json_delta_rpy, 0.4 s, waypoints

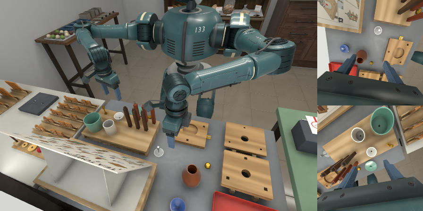R 370 -293 934, 0 0 -100, -28 -96 0, 76. L 523 60 947, 0 0 -100, -100 8 0, 78. Base. Camera 851 144 1418, -66 -28 -69, -32 94 -7

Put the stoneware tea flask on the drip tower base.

{"right": {"position": {"x": -0.3, "y": -8.2, "z": -83.4}, "rotation": {"roll": -0.2, "pitch": -0.2, "yaw": 12.1}, "grip": 0.65}, "left": {"position": {"x": 23.8, "y": 38.1, "z": -51.1}, "rotation": {"roll": 0.0, "pitch": 0.1, "yaw": 48.3}, "grip": 0.54}, "base": {"forward": -0.1, "left": 0.0, "turn_left": 0.0}}
